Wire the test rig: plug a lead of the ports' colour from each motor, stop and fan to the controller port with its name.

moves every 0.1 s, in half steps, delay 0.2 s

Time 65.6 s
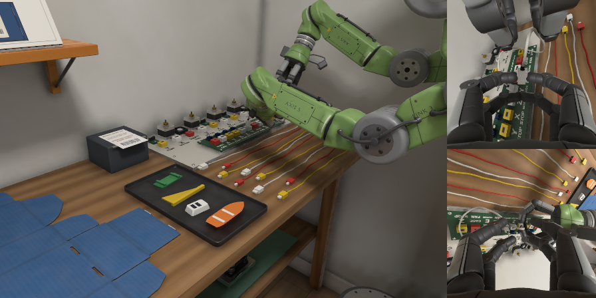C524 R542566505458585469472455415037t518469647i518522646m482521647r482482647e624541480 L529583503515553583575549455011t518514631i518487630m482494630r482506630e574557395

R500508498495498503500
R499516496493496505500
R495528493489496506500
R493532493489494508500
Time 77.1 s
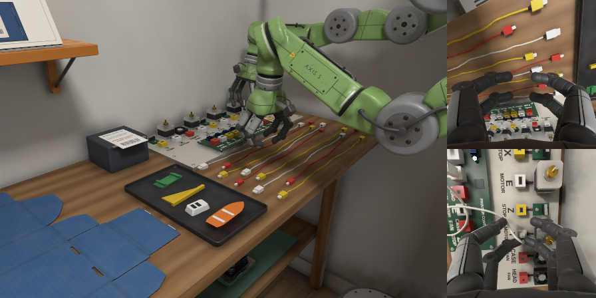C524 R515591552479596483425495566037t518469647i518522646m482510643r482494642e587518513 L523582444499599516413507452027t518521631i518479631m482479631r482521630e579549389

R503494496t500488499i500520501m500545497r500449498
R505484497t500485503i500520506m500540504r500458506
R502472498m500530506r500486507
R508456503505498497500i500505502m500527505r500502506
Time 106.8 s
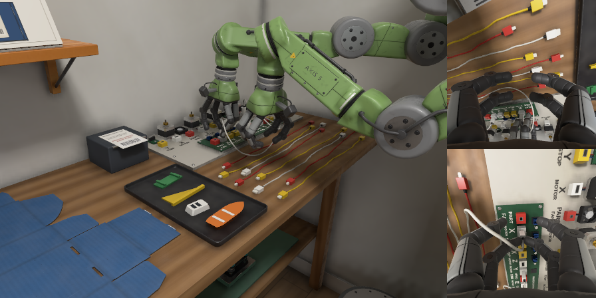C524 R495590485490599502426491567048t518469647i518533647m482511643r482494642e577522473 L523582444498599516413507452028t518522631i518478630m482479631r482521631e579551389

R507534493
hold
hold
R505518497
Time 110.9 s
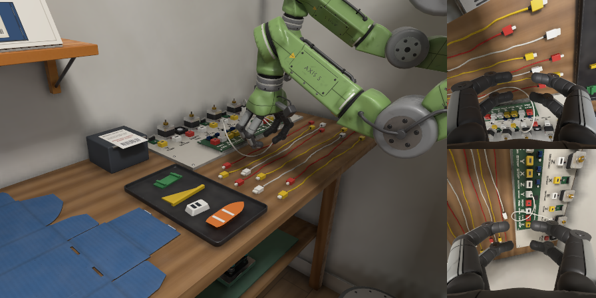C524 R543558511487597522425476562027t518477631i518520631m482521631r482479631e616531473 L523582444499599516413507452028t518522631i518478630m482479631r482521631e579551389

R518610513505490464500t500504498i500495498m500495498r500505498
R522606514505490468500t500498502i500507503m500507503r500493503
R530602515504492476500m500505502
R530588513502494486500
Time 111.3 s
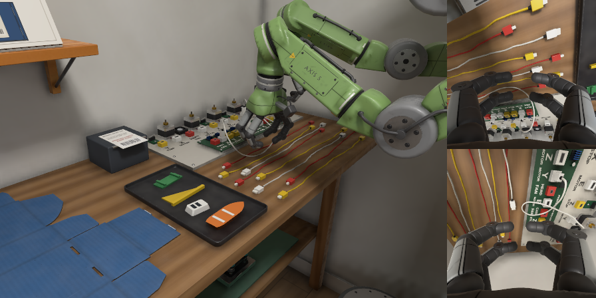C524 R549579516508597525417493556016t518483629i518515628m482514628r482486628e614538474 L523583444499599516413507452028t518522631i518478630m482479631r482521631e579551389

R521560509
R508532503
hold
R500502498
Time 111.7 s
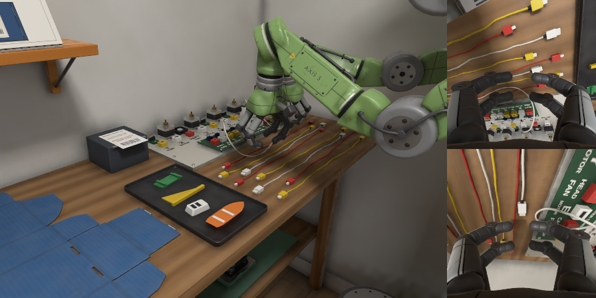C524 R554595518517595526415500552023t518480631i518520630m482520631r482480630e615544474 L523582444498599516413507452028t518522631i518478630m482479631r482521631e579551389

Re493534503
hold
Re491532503
Re491532503
Re491534503
R500498498
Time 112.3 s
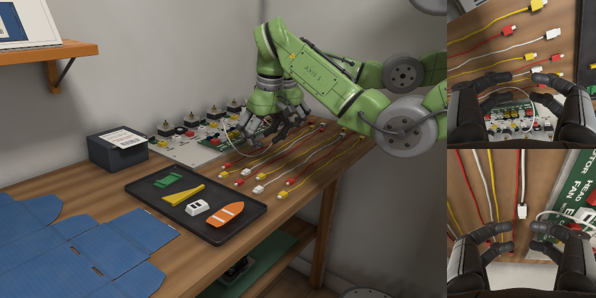C524 R554596518516595526415500552024t518480631i518520630m482520631r482480630e615544474 L523582444499599516413507452028t518522631i518478630m482479631r482521631e579551389

Re490532500
Re491532503
Re491534503
Re491534503
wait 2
R496516499
R490532500
R492534501500498498500
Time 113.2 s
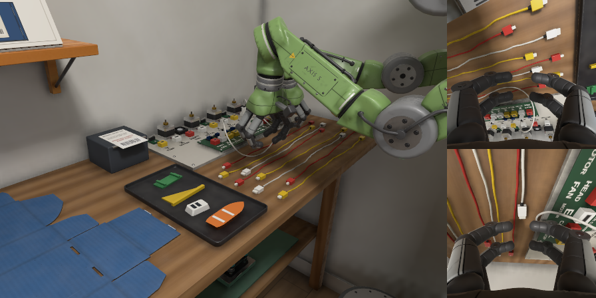C524 R553596518516595526415500552024t518480631i518520630m482520631r482480630e615544474 L523582444499599516413507452028t518522631i518478630m482479631r482521631e579551389

R498524500
R502512498
R505510497500500500500
Ri500501502
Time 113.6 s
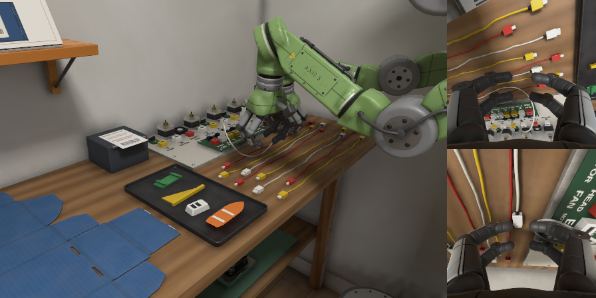C524 R551601518516595527414500552022t518480631i518519629m482520631r482480630e613545474 L523582444499599516413507452028t518522631i518478630m482479631r482521631e579551389

Ri500501502
Rt500504500i500499502m500497500r500502500
Rt500505500i500497501m500495500r500505500
Ri500496501m500495500
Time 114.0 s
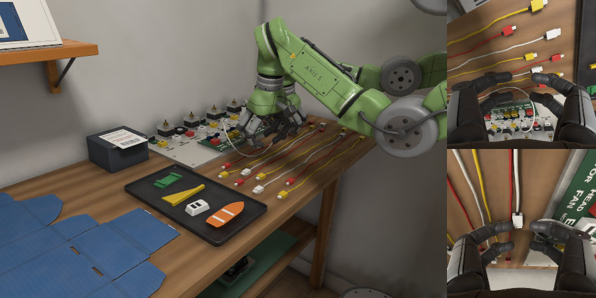C524 R551601518515595527415499552022t518480631i518519630m482520631r482480630e614546474 L523582444499599516413507452028t518522631i518478630m482479631r482521631e579551389

Rt500503500m500495500r500505500
Rt500503500i500496500m500495500r500505500
Rt500503500i500495500m500495500r500505500
Rt500503500m500495500r500505500
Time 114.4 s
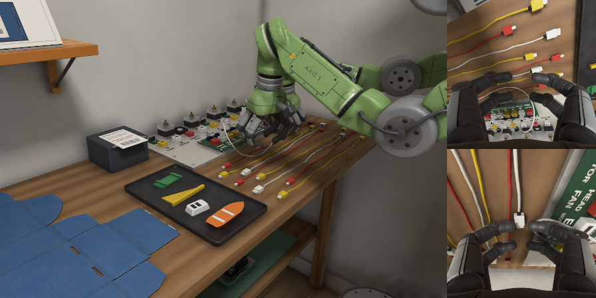C524 R551601518515595527415498552015t518486631i518517630m482514631r482486630e614546474 L523582444499599516413507452028t518522631i518478630m482479631r482521631e579551389

Rt500503500i500496500m500495500r500505500
Rt500498500i500501501m500495500r500505500
R504506501t500498500m500495500r500505500
Rm500495500r500505500
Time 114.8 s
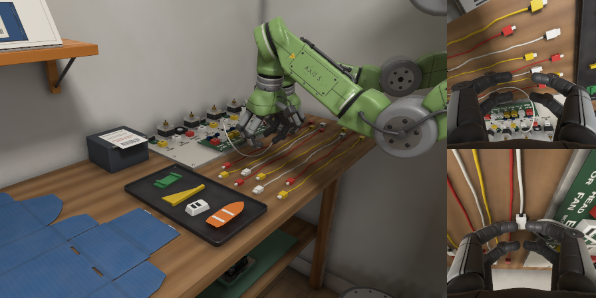C524 R551602518515595527414499552009t518488631i518514630m482508631r482492630e614546474 L523582444499599516413507452028t518522631i518478630m482479631r482521631e579551389

Rm500494500r500505500
Rm500494499r500506499
Rt500503499i500499500m500496497r500504497
Rt500506498i500495498m500492494r500508494
hold
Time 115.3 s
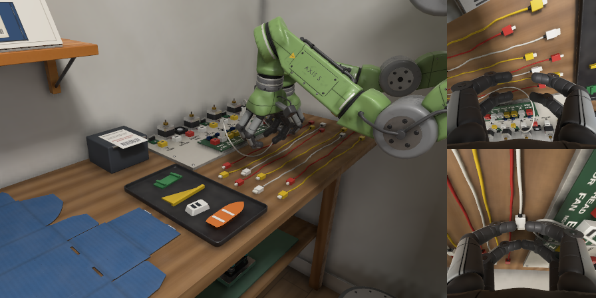C524 R552602518516595527414500552009t518487631i518513630m482505632r482494631e614546474 L523582444499599516413507452028t518522631i518478630m482479631r482521631e579551389

hold
Rr500507496
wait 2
Lt500498506i500508503m500508503r500492503
hold
Li500508503m500508503r500492503
Lt501500502i500506503m500507503r500491502
Lt501501502i500503504m500504504r500492503
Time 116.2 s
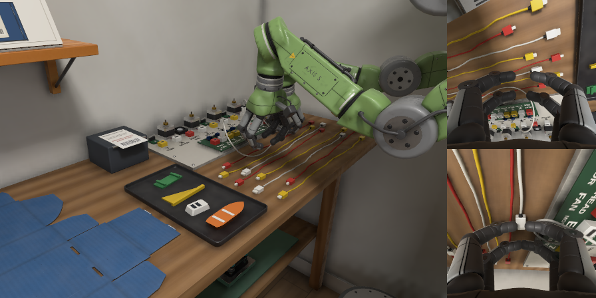C524 R552602518516595527414500551009t518487631i518513630m482505632r482494631e614546474 L523582444499599516413507452019t518520637i518485634m482486634r482514634e579551389

Lt500501502i500500504m500501504r500496503
Lt500501502i500497505m500497505r500500504
Li500496505m500495505r500503505
Li500495505m500495505r500504505
